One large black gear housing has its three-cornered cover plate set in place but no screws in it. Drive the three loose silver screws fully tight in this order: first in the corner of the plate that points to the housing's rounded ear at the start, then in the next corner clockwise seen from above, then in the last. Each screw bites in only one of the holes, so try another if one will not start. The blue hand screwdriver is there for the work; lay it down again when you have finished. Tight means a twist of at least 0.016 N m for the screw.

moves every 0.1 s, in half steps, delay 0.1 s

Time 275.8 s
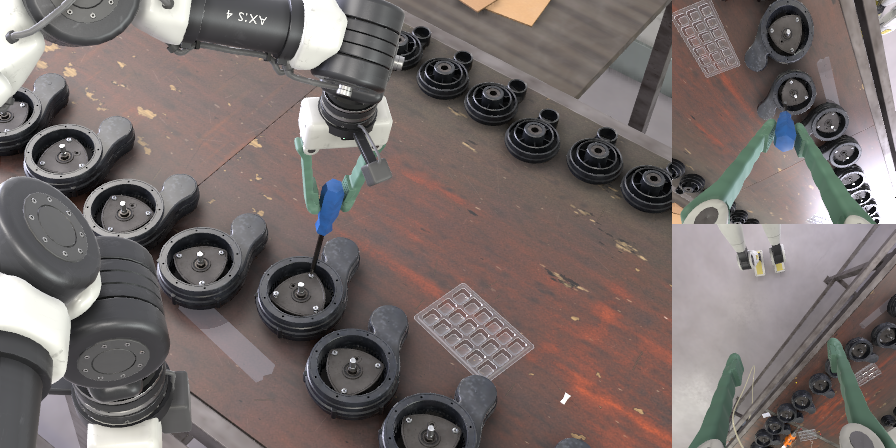C550 R469708355500600500489500599124e462626282 L507759480489599505403491479023e447657454

L494500500512398495500
L498498500512398495500
L496500500510398495500
L496500498510398493500
L496500498510400495500e497520514
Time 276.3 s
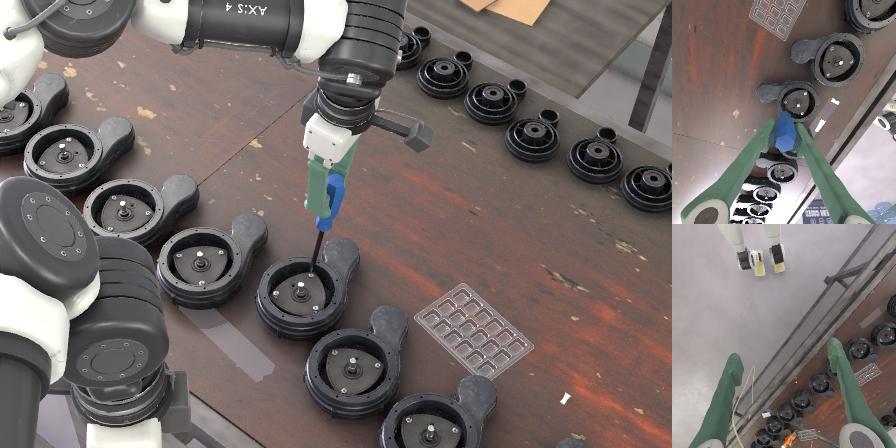C550 R469708354500600500489500599124e462626282 L506759480489599505468502405023e446662458

L496500496510402495500
L498500496510404495500
L500498496510408495500
L500500496510410497500
L500500496510408497500
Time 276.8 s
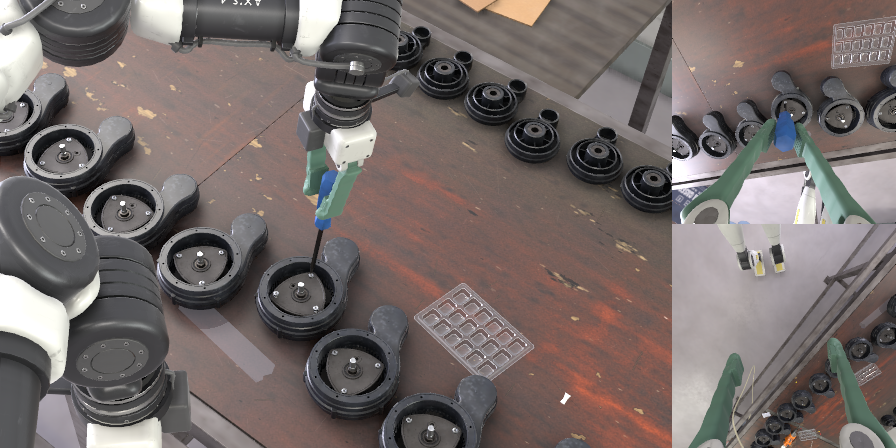C550 R468708354500600500489500599124e462626282 L505759479490599505556510418023e445666459

L502500496510408495500
L502500498510408495500
L502500498510408495500
L504500498512406495500
L504500498512406495500
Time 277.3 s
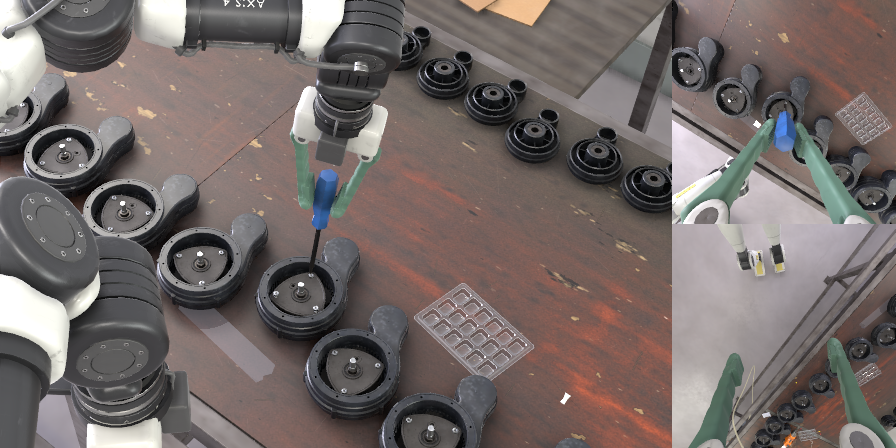C550 R468708354500600500489500599124e462626282 L506759478489599505598511483023e446667459

L504500498510406495500
L504500498510406495500
L502500500510408495500
L502500500510408495500
L502500502510406495500
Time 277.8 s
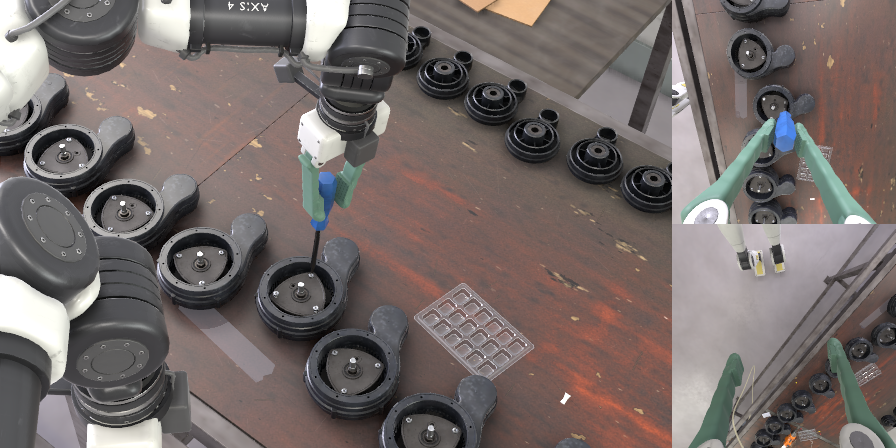C550 R468708354500600500489500599124e462626282 L507759478489599505574504567023e447667458

L504500502510406495500
L504500502510408495500
L502500502508432498500
L500500500504470498500
hold
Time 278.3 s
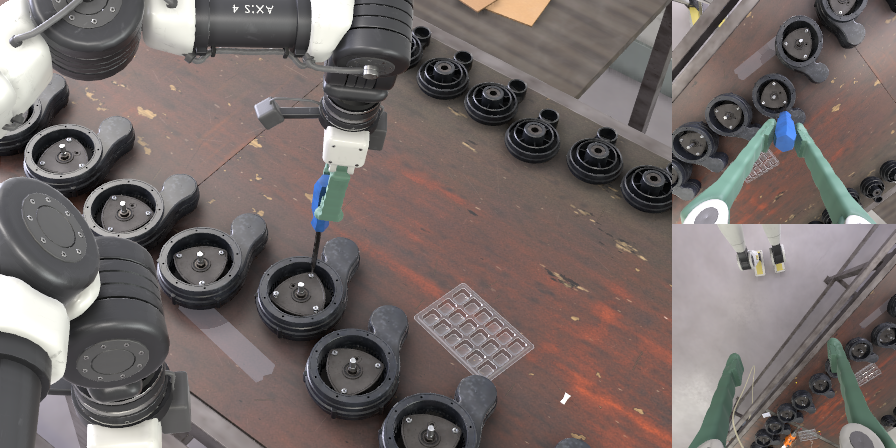C550 R468708354500600500489500599124e462626282 L508759478489599505499495600023e448667457

L498500500500500500500
hold
L500502500
L500506500e502494500
L500508500e500492496
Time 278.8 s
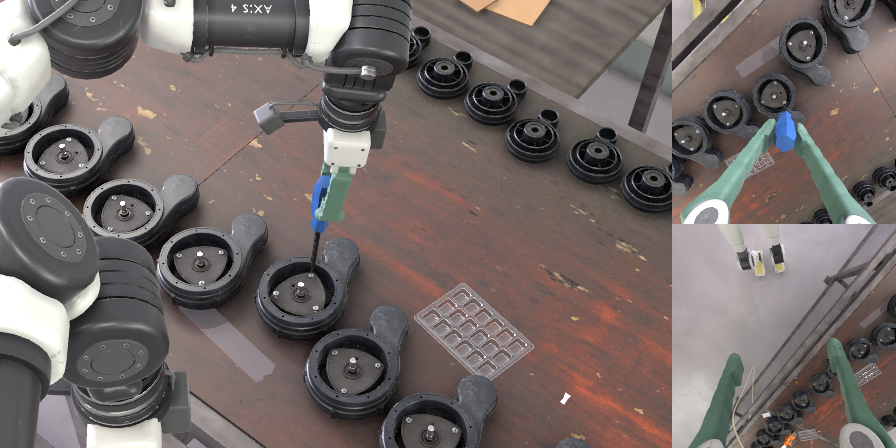C550 R468708354500600500489500599124e462626282 L507759478489599506498494600023e448667457

L500508500e500498500
L500508500
hold
hold
L500508502498510500500e498490500
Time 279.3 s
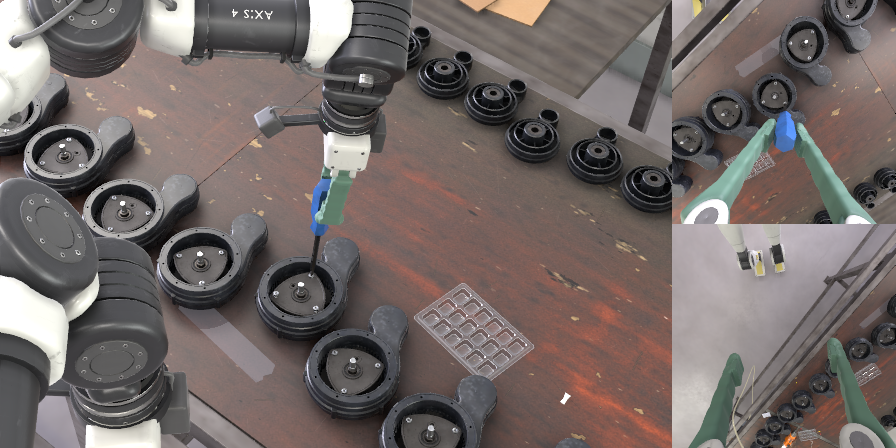C550 R468708354500600500489500599124e462626282 L507760478489599505498494600023e448667457

L498510502498524500500e494486502
L496512500494558502500e494482502
L496512502490590505500e494482500
L494512502490602507500
L496510502490604505500
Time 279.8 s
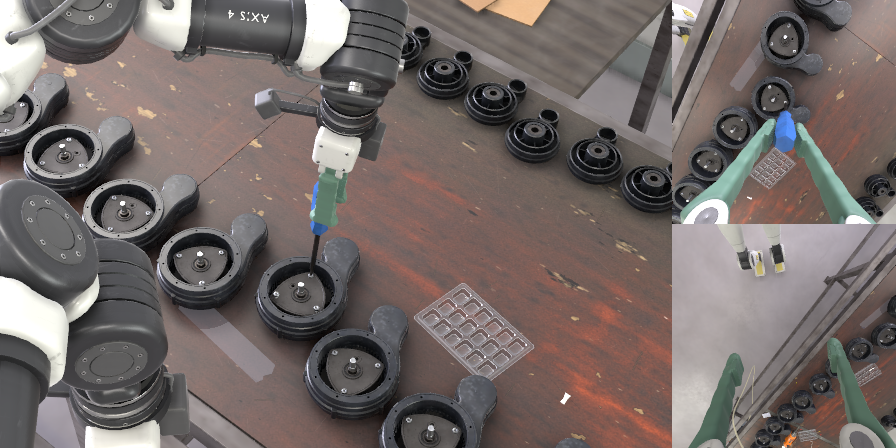C550 R468709354500600500489500599124e462626282 L507760478490599505539499592023e447662456

L496510504490596505500
L496510504490586505500e498494500
L496510504492586504500
L498510504490592505500
L496510504490594505500
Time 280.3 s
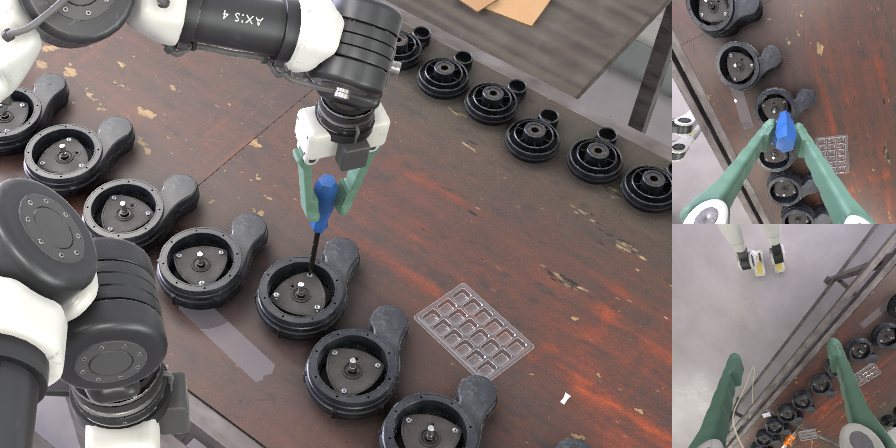C550 R468708354500600500489500599124e462626282 L506760478489599505596509528023e447658455

L496510504490596505500e496498504
L496510506490596505500e496502506
L498510506490594505500e498504504
L498510504490594505500e500504502
L498510504490592505500e500504502
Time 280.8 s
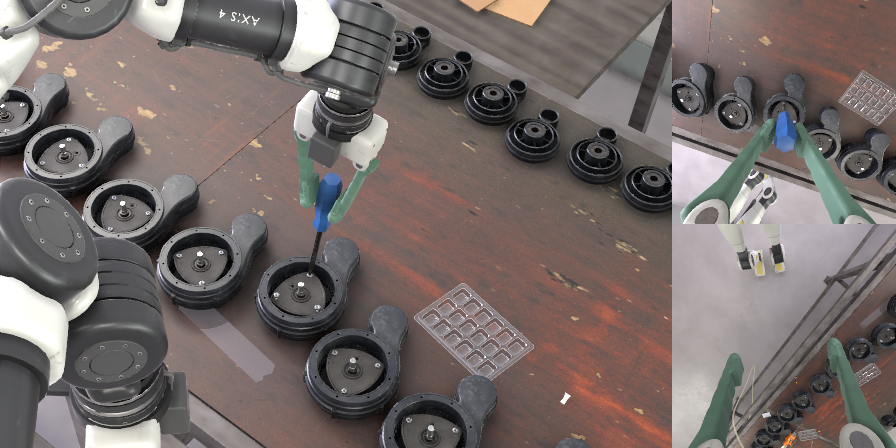C550 R468708354500600500489500599124e462626282 L506760479490599505581511442023e446656454

L498510506490592505500e500504502
L498510506490592505500e502510502
L500510506490592505500e504510500
L500510506492592504500e504510500
L500508504492592504500e504510500
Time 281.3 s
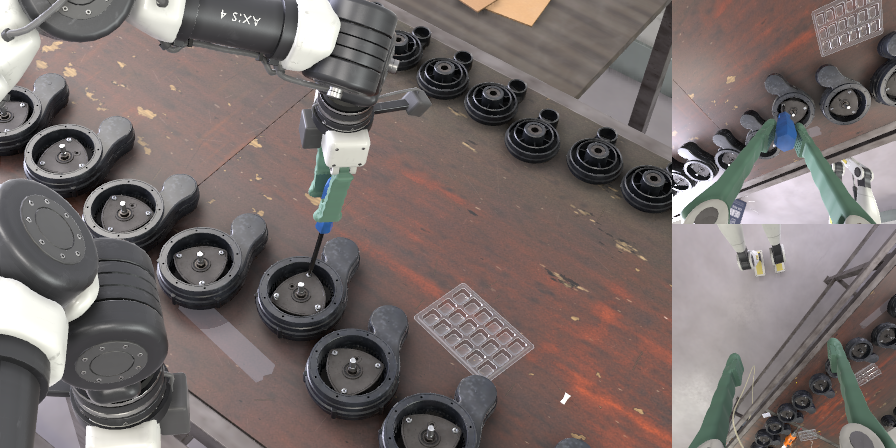C550 R468708354500600500489500599124e462626282 L506761480490599504498504400023e447657454

L500508504492592504500e502510502
L500508504492578504500e502508502
L500508504494560502500e502506500
L500508504496550502500e500504502
L500508504498548502500e500506502
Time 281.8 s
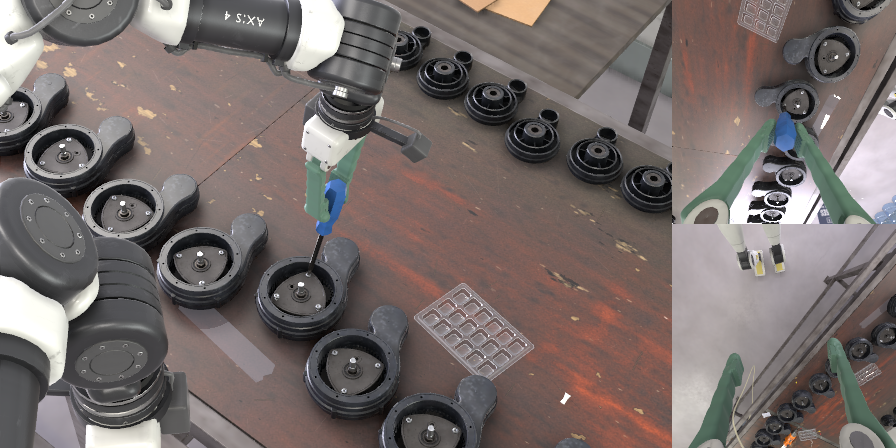C550 R468708354500600500489500599124e462626282 L507761480490599504436497423023e447658454

L498508502498532502500
hold
L498510502500504502500
L498510502
hold
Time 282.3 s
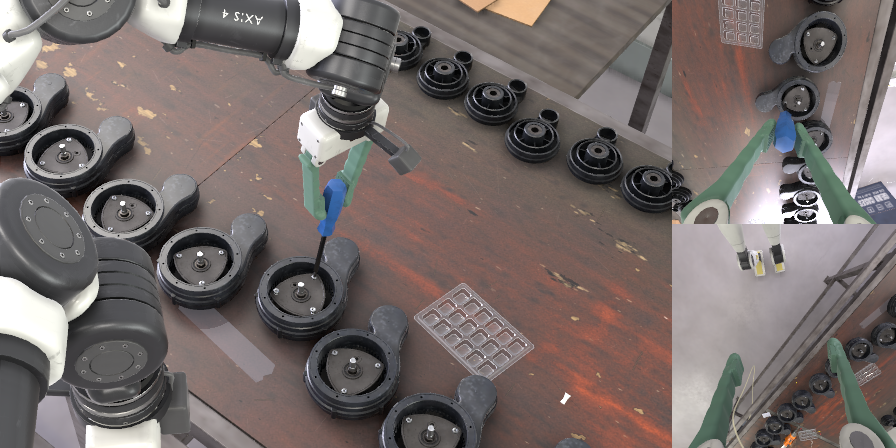C550 R468708354500600500489500599124e462626282 L507761480490599505420495440023e447658454

hold
L498510502498510502500
L498510502498520504500e506508498
L496510502498516504500e506510498
hold
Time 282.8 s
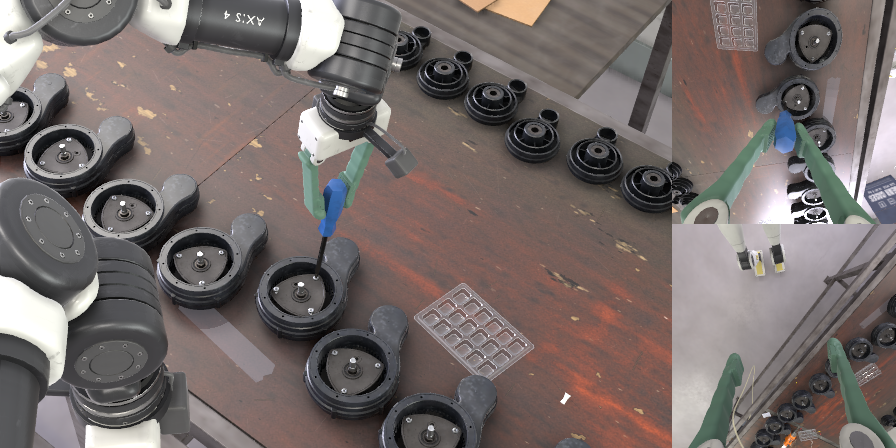C550 R468708354500600500489500599124e462626282 L507760480490599505415495447023e447658454

L496510502500502502500
hold
hold
L498506502
L500500502e506512498
L500490502e506508496
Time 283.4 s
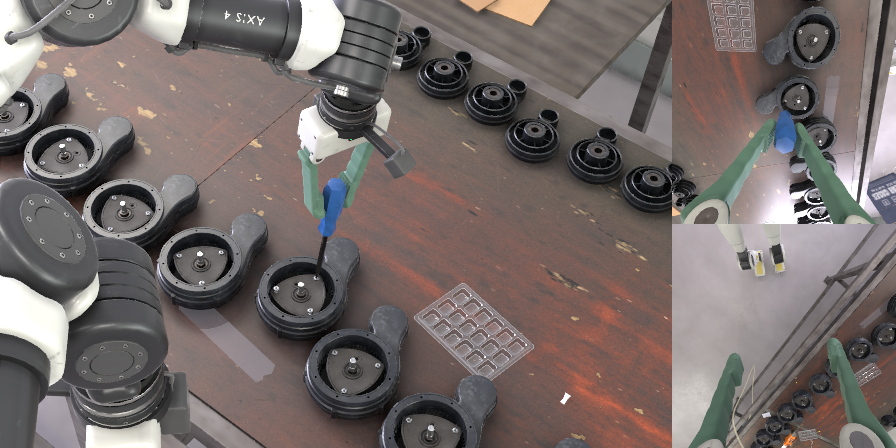C550 R468708354500600500489500599124e462626282 L507760480490599505415494448023e447658454

L500478502500498500500e502498496
L496478494504470498500e491496511
L489490489508434496500
L487498489508416494500
L489500489506412492500
